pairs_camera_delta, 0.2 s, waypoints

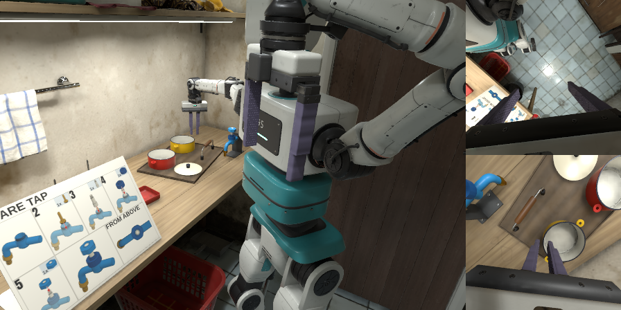R -206 -124 1721, -5 91 41, -97 4 -22, 21. L 61 -1 526, -5 91 41, 43 39 -81, 128. Base. Camera 707, 5 -91 -41

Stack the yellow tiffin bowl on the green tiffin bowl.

R: position x=-2 y=+41 z=+18 rotation rx=-0.1 ry=+0.4 rz=+0.0 | L: position x=+0 y=+0 z=+0 | base forward=-1 left=+0 turn_left=+0.0
